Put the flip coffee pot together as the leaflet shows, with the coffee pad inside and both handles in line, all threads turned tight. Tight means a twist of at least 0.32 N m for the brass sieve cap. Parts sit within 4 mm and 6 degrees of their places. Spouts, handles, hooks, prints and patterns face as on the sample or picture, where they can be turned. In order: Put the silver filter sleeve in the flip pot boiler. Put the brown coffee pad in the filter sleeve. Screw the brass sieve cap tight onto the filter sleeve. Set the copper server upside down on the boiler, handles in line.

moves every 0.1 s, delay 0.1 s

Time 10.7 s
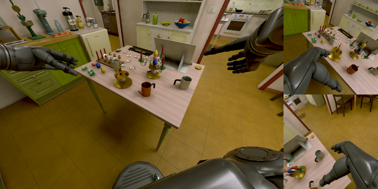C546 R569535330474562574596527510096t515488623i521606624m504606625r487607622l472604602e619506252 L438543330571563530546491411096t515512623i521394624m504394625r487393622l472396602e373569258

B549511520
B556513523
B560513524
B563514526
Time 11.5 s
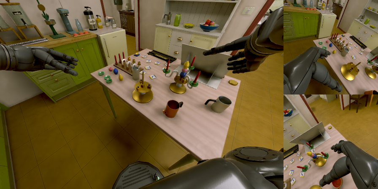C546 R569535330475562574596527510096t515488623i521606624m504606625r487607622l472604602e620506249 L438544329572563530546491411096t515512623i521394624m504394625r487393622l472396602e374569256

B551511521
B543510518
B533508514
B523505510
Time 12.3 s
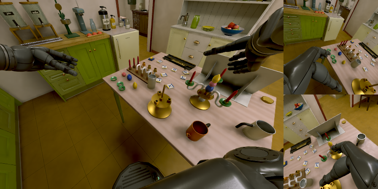C546 R569535329475562574596527510096t515488623i521606624m504606625r487607622l472604602e621506248 L439544329572563530545490411096t515512623i521394624m504394625r487393622l472396602e375569255

hold
hold
hold
Rr500499500
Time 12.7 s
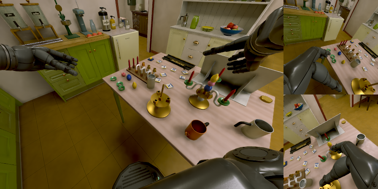C546 R569535330475562574596527510096t515488623i521606624m504606625r487607622l472604602e620506250 L438544329572563530546491411096t515512623i521394624m504394625r487393622l472396602e374569256

Ri501500500m501500500r500480501l501492504
Ri502500500m502500500r501448487l503463506
Ri502500500r502438457l507439486
Rr502460447l506448460
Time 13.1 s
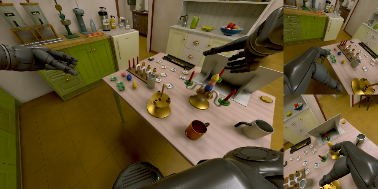C546 R569535330475562574596527510096t515488623i522605624m505606625r488580621l473590608e620506250 L438544329572563530545491411096t515512623i521394624m504394625r487393622l472396602e374569256

Rl504475456
Rr501499488l500497471
Rr500500498l500500492
Rr500500498l501500498
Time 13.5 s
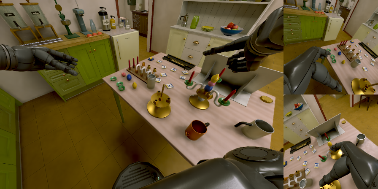C546 R569535330475562574596527510096t515488623i523606624m506606625r490540569l478539564e620506250 L438544329572563530545491411096t515512623i521394624m504394625r487393622l472396602e375569256

Rr500501497l501500498
R501498501500500502500r500500498l500500498
R503497502499500504500r500500498l500500499
R505496503499500506500r500500499e506510498
R507494503499500508500e507512496
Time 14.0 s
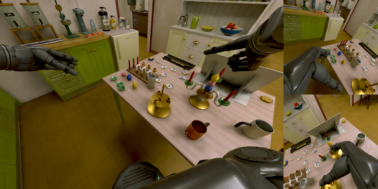C546 R569535330473562574595530510096t515488623i523606624m506606625r490540567l479539560e621507250 L438544329572563530545491411096t515512623i521394624m504394625r487393622l472396602e375569256

R508493504499499510500e509516496
R509492505498499512500e512520498
R509492506498498514500e512523500
R509491507498496516500e513527502
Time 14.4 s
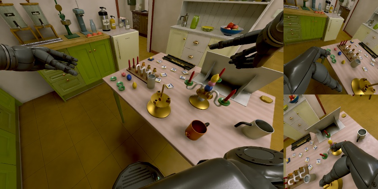C546 R572532331464559572590542510096t515488623i523606624m506606625r490540566l479539560e625514249 L438544329572563530545491411096t515512623i521394624m504394625r487393622l472396602e374569256

R509490508499495517500e513530504
R509489509499493519500e512533507
R508488510499492519500e510532510
R506486512500490520500e508532514
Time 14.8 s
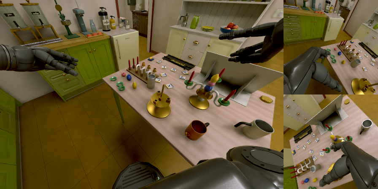C546 R575528334446550568577563515096t515488623i523606624m506606625r490540566l479539560e630526250 L438544329572563530545491411096t515512623i521394624m504394625r487393622l472396602e374569256

R503485514501488520500e506531519
R500483515502485521500e504531523
R498481516503484520500e502530526
R495478517505483519500e499525530
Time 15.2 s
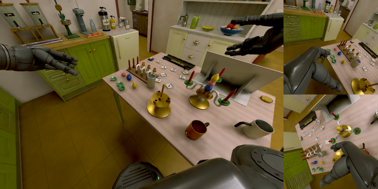C546 R576522339424530557552581526096t515488623i523606624m506606625r490540566l479539560e632538257 L438544329572563530545491411096t515512623i521394624m504394625r487393622l472396602e374569256

R491474517506482518500e496520534
R488471517507481517500e493514536
R484471520508481514500e489510541
R478484534509483505500e483503547 Le500499500
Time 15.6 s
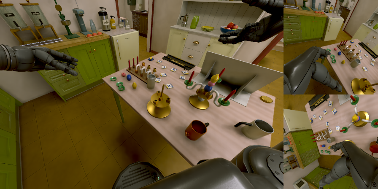C546 R573511345407505537521588542096t515488623i523606624m506606625r490540566l479539560e631547270 L438544329572563530546491411096t515512623i521394624m504394625r487393622l472396602e374569256

R470505551509486492500e476497553
R462523561508489481500e470491555 Le499499498
R456530560508491475500e466487552 Le499499500
R454529554509492471500e462483548
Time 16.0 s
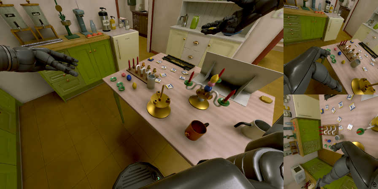C546 R562512362402508517516582556096t515488623i523606624m506606625r490540566l479539560e622547291 L438545329572563530546491411096t515512623i521394624m504394625r487393622l472396602e374569255

R454525546509492470500e460480543
R456521539509492469500e460477535
R459518533510492468500e459475531
R464514528510493468500e459476526
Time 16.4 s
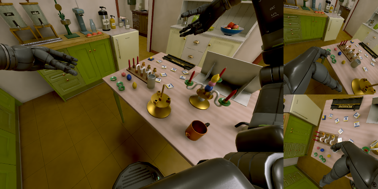C546 R545523381411544507537564568096t515488623i523606624m506606625r490540566l479539560e607538308 L438544329572563530546491411096t515512623i521394624m504394625r487393622l472396602e374568255

R469507522509494470500e461475520
R475504518509495471500e463477516
R479499515508495472500e465478511
R483496512508496475500e468479508
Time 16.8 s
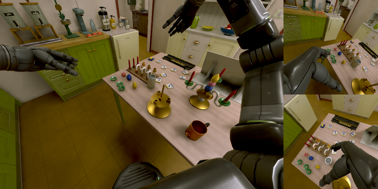C546 R533528391436577507551536578096t515488623i523606624m506606625r490540566l479539560e591529317 L439544329572563530545490411096t515512623i521394624m504394625r487393622l472396602e374568255

R486493509507497478500
R490492506506498481500
R493491504505498484500
R495492503504499488500
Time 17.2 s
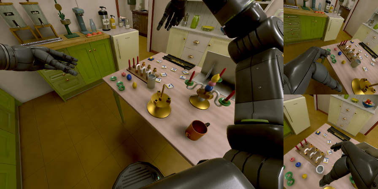C546 R529526396463592512554511583096t515488623i523606624m506606625r490540566l479539560e580521319 L439544329572563530545490411096t515512623i521394624m504394625r487393622l472396602e374568255

R497493502503499492500
R498496500502500495500
hold
hold
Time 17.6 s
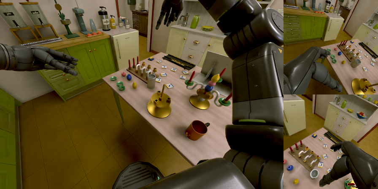C546 R527524397475596515554501584096t515488623i523606624m506606625r490540566l479539560e575518320 L439544329572563530545490411096t515512623i521394624m504394625r487393622l472396602e375568255

R501499499500500500500
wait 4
R501498497
hold
hold
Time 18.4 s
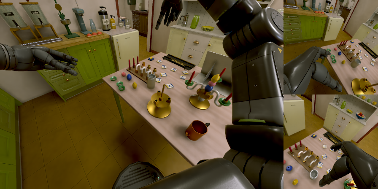C546 R527524397476596515554500584096t515488623i523606624m506606625r490540566l479539560e575518320 L439544329572563530545490411096t515512623i521394624m504394625r487393622l472396602e374568255

hold
R501508499t500502501i500495501m500498500
R500519499t500507501i500492501m500492500
R501534499t500510501i500493501m500490500
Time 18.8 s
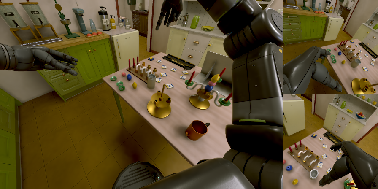C546 R528526397476596515554500584096t515489623i523602625m506605625r490540566l479539560e576518320 L439544329572563530545490411096t515512623i521394624m504394625r487393622l472396602e375568255

R501543499i501495500m500495500
R501550499t500502500i500499500
R500553499t500507501i500496500m500497500r500500499l500501499
R500554499t499500500i500499500m500498500r500500499
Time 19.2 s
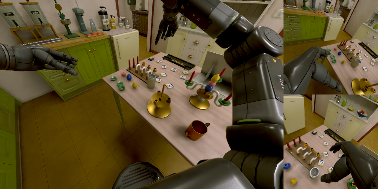C546 R527544397476596516554500584084t515498624i524596625m506598625r490540566l479539560e582526321 L439544329572563530545490411096t515512623i521394624m504394625r487393622l472396602e374568255

R500554499t500499500i501500500r500500501
R501554499i500502500r500500501
R500554498i500501500
R501554498
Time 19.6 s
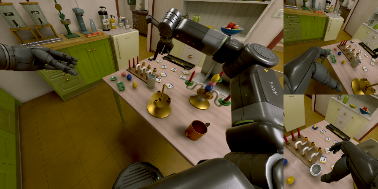C546 R528566397476596516554500584083t515498625i524596626m506596625r490540566l479540559e587537321 L439544329572563530545490411096t515512623i521394624m504394625r487393622l472396602e374568255

R500554499
R500550499
R500546499
R500534499e501511500
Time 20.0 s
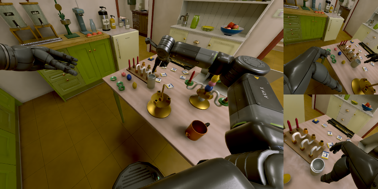C546 R527588397476596515554500584083t515498625i524596626m506596625r490540566l479540559e590546321 L439544329572563530545490411096t515512623i521394624m504394625r487393622l472396602e374568255

R500524499
R500511499
hold
hold
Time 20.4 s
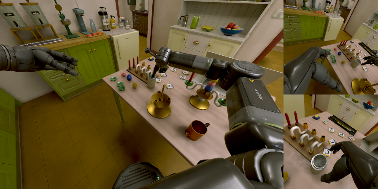C546 R527597397476596515554500584083t515498625i524596626m506596625r490540566l479540559e590550321 L439544329572563530545490411096t515512623i521394624m504394625r487393622l472396602e374568255

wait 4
R500498499
hold
hold
hold
R496507503
R492515507
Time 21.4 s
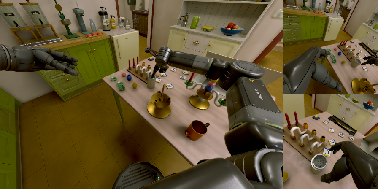C546 R527597397476596515554500584083t515498625i524596626m506596625r490540566l479540559e590550321 L439544329572563530545490411096t515512623i521394624m504394625r487393622l472396602e374568255

R489521509
R490521508
R491519506
R494514504
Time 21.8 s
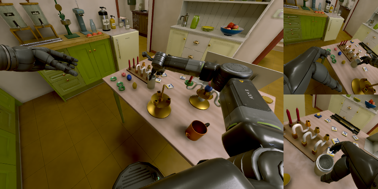C546 R523605401476596515554500584083t515498625i524596626m506596625r490540566l479540559e586553323 L439544329572563530545490411096t515512623i521394624m504394625r487393622l472396602e374568255

R496507501
hold
hold
Rt500502500i500498500m500497500
Rt500504500i500496500m500495500
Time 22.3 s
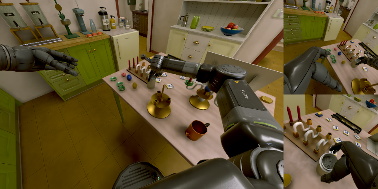C546 R522608402476596515554500584083t515498625i524596626m506596625r490540566l479540559e583555324 L439544329572563530545490411096t515512623i521394624m504394625r487393622l472396602e374568255

Rt500504500i500496500
Rt500504500i500496500m501495500
Rt500504500i500496500m501495500
Rt500504500i500496500m500495500
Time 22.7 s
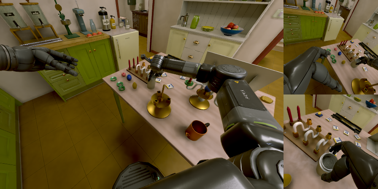C546 R522608402476596515554500584073t515502625i524591626m506590625r490540566l479540559e583555324 L439544329572563530545490411096t515512623i521394624m504394625r487393622l472396602e374568255

Rt500504500i500496500m500495500
Rt500504500i500495500m500495500
Rt500504500i500495500m500495500
Rt500499500i500495500m499500500
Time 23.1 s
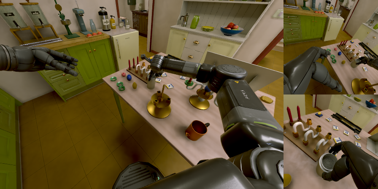C546 R522608402476596515554500584063t515507625i524586625m506584625r490540566l479540559e583555324 L439544329572563530545490411096t515512623i521394624m504394625r487393622l472396602e374568255

Ri500495500m500501500
Rt500512500m500495499r500500499
Rt501526497i499491499m500488497r500500497l500500498
Rt502535494i499486498m500484496l501500497
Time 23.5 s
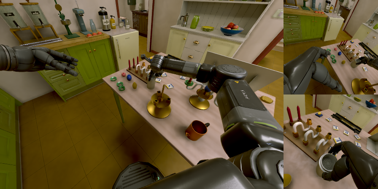C546 R522608402476596515554500584060t515507625i524582626m506583625r490540566l479540559e583555324 L439544329572563530545490411096t515512623i521394624m504394625r487393622l472396602e374568255

R501497499r500500497
R501488499t502533494i498483498m500482497r500500497l501501498
R501477498500499500500r500500497l500500498
R500465495500497500500m499482496r500500497l500500498
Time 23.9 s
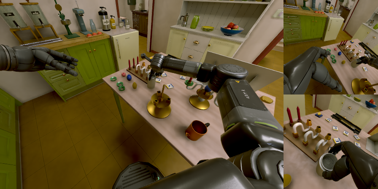C546 R522606401476596515554500584058t515509625i524582625m506582625r490540562l479540556e583555324 L439544329572563530545490411096t515512623i521394624m504394625r487393622l472396602e374568255

R498457491500495500500
R491451484501489500500r500501497l500501498
R482451479500483500500
R478451476500480500500
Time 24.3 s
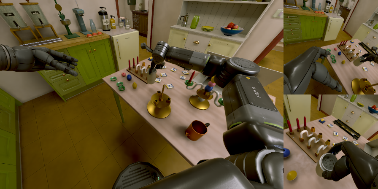C546 R520589397474596513544500590058t515509625i523582625m505582625r490541559l479541553e586548323 L439544329572563530545490411096t515512623i521394624m504394625r487393622l472396602e374568255

R476451476500479500500r500501498l500501498
R477451476500479500500
R476451475500479500500
R476451475500480500500r499501499
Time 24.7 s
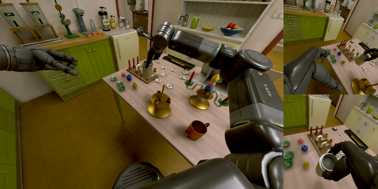C546 R510570388472596505517500599058t515509625i523582625m505582625r490542556l478542551e588541322 L438544329572563530545490411096t515512623i521394624m504394625r487393622l472396602e374568255

R476451475500480500500
R477450476500479500500
R477451476500479500500
R478453476500480500500
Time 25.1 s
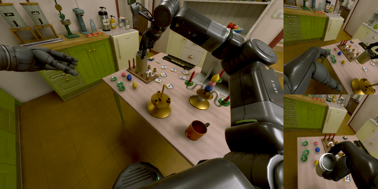C546 R501551378472596497488500599058t515509625i523582625m505582625r490542556l478542551e585534322 L439544329572563530545490411096t515512623i521394624m504394625r487393622l472396602e374568255

R479457478500482500500e484480500
R484466483499486501500
R489476488499491501500
R495488493500495500500
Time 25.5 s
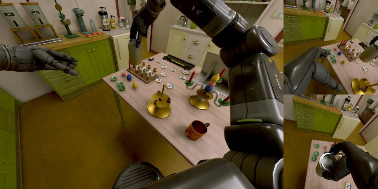C546 R493535370473596490466500594058t515509625i523582625m505582625r490542556l478542551e579526322 L439544329572563530545490411096t515512623i521394624m504394625r487393622l472396602e375568255

hold
hold
hold
hold
hold
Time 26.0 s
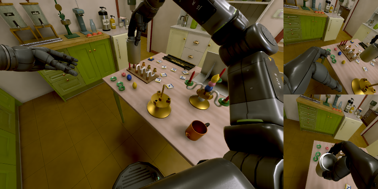C546 R492534369473596490464500593058t515509625i523582625m505582625r490542556l478542551e577525322 L439544329572563530545490411096t515512623i521394624m504394625r487393622l472396602e374568255

R501500499
hold
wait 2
R501498499 B499500499
B491498496
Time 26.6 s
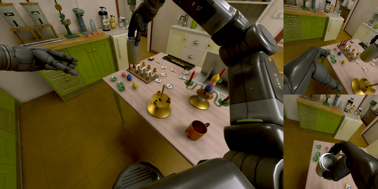C546 R492534369473596490464500593058t515509625i523582625m505582625r490542556l478542551e577525322 L439544329572563530545490411096t515512623i521394624m504394625r487393622l472396602e374568255

B478494489
B463489481
Rt501534493m501483496r500501500 B452487474
B445485471
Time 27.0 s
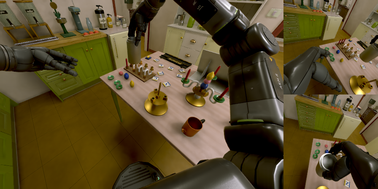C547 R493534368474596489464501593058t515509625i523582625m505582625r490542556l478542551e580525319 L439545328572563530545490411096t515512623i521394624m504394625r487393622l472396602e376568252

B444485471
B449486474
B459490479
B473493485
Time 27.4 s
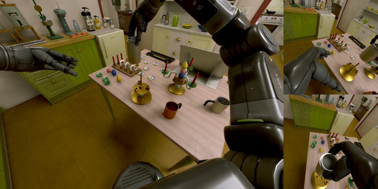C546 R492533369473596490464499593058t515509624i524582625m507582625r490543556l478542551e576525323 L438544329571563530546491411096t515512623i521394624m504394625r487393622l472396602e373568256

B487497493
B495497501
B492494508
B484488515
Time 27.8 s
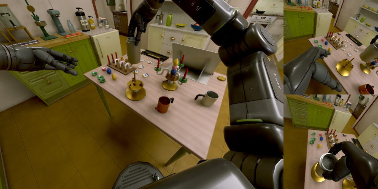C546 R492534370473596490464500593058t515509624i524582625m507582625r490543556l478542551e577525323 L438544330572563530546491412096t515512623i521394624m504394625r487393622l472396602e374569256

B476483521
B468478526
B462473530
B457470535
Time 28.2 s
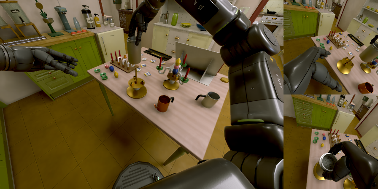C547 R493534368474596490464500593058t515509624i524582625m507582625r490543556l478542551e579525321 L439544328572563530545490411096t515512623i521394624m504394625r487393622l472396602e375568254

B453466539
B449463543
Rt503533494m499483496 B446460546
B444459548
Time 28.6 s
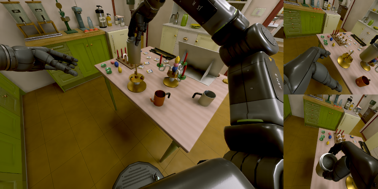C546 R492534369474596490464500593058t515509624i524582625m507582625r490543556l478542551e578525322 L439544329572563530545490411096t515512623i521394624m504394625r487393622l472396602e375568255

B443458548
B443458548
B443458548
B445459547
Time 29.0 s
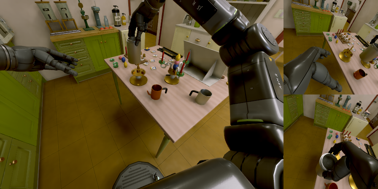C546 R492533369473596490464500593058t515509625i523582625m506582625r490543556l478542551e578525323 L439544329572563530545491411096t515512623i521394624m504394625r487393622l472396602e375568256

B448462544
B451464542
B455468538
B459471534
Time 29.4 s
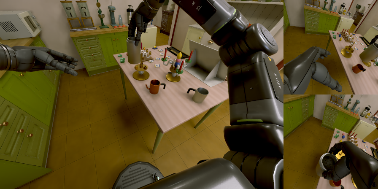C546 R492534370473596490464500593058t515509625i523582625m506582625r490543556l478542551e577525323 L438544329572563530546491411096t515512623i521394624m504394625r487393622l472396602e374568256

B465475529
B471480524
B479485518
B485490512
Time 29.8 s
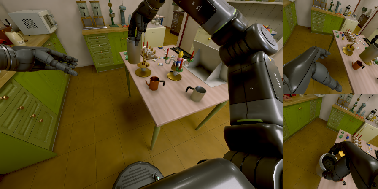C546 R492533370473596490464500593058t515509625i523582625m506582625r490543556l478542551e576525323 L438544329572563530546491411096t515512623i521394624m504394625r487393622l472396602e374568256

B493495506
B499497501
B501494499
B501488498
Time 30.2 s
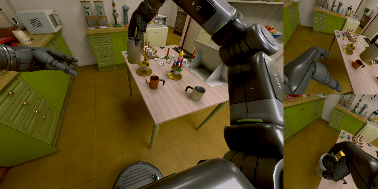C546 R492533370473596490464500593058t515509625i523582625m506582625r490543556l478542551e577525323 L438544329572563530546491411096t515512623i521394624m504394625r487393622l472396602e374568256

B501481498
B502475497
B502469496
B502464495
